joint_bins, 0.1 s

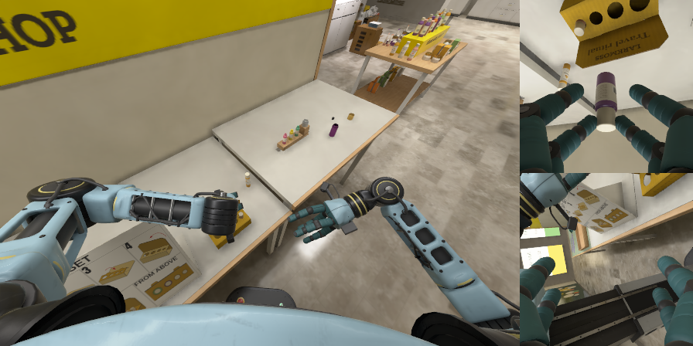R joints 0 44 -15 120 -73 86 -75, 293 -93 1087, -33 85 -41, 15 -38 -91, 99, tips 19 -58 131, 19 58 131, -19 58 131, -19 -58 131. L joints 60 42 -91 137 27 -107 22, 380 141 1037, 52 22 -82, -39 92 0, 43, tips 18 30 131, 19 -30 131, -19 -16 130, -19 16 130. Torso joints 849. Base. Camera 127 4 1542, 61 4 -79, 7 -100 0

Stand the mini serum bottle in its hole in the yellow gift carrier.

128 128 128 128 128 128 128 228 128 128 128 128 128 128 128 128 128 128 128 128 122 125 119 126 115 128 135 98 128 128 128 128 128 128 128 128 128 128 128 128 128 128 128 128
